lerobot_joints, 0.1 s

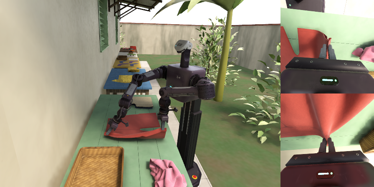R joints 84 1 -116 46 -59 -19 -13, 699 -103 858, 48 -26 -84, 47 88 0, 7. L joints 106 43 -113 126 -74 1 143, 368 154 940, 0 1 -100, 48 88 1, 7. Torso joints 751. Base. Camera 1124 1005 1625, -51 -79 -35, -85 53 3
{"right_j1.pos": 84.4, "right_j2.pos": 1.3, "right_j3.pos": -116.1, "right_j4.pos": 46.2, "right_j5.pos": -59.0, "right_j6.pos": -18.9, "right_j7.pos": -13.0, "right_grip.pos": 6, "left_j1.pos": 105.7, "left_j2.pos": 43.1, "left_j3.pos": -113.4, "left_j4.pos": 126.3, "left_j5.pos": -73.5, "left_j6.pos": 1.5, "left_j7.pos": 142.6, "left_grip.pos": 6, "t1.pos": 751.4, "forward.pos": 0.0, "left.pos": 0.0, "turn_left.pos": 0.0}

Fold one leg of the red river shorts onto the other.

{"right_j1.pos": 85.2, "right_j2.pos": 2.3, "right_j3.pos": -115.9, "right_j4.pos": 48.0, "right_j5.pos": -59.6, "right_j6.pos": -19.1, "right_j7.pos": -12.5, "right_grip.pos": 7, "left_j1.pos": 110.1, "left_j2.pos": 39.6, "left_j3.pos": -114.5, "left_j4.pos": 128.0, "left_j5.pos": -72.0, "left_j6.pos": 4.9, "left_j7.pos": 147.4, "left_grip.pos": 7, "t1.pos": 750.7, "forward.pos": 0.1, "left.pos": 0.1, "turn_left.pos": 0.0}
